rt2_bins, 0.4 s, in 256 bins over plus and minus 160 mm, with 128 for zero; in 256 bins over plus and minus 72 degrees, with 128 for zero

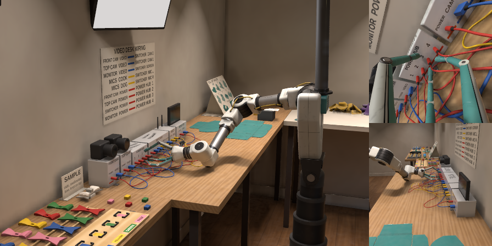R 796 -26 41, 97 1 -24, -24 0 -97, 41, tips 0 -40 200, 17 11 199, -18 10 199. Base. Camera -151 1937 717, 35 -91 -22, -93 -36 0

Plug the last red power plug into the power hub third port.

0 94 128 171 128 150 128 196 128 128 128 128 128 128 128 128 128 128 128 128
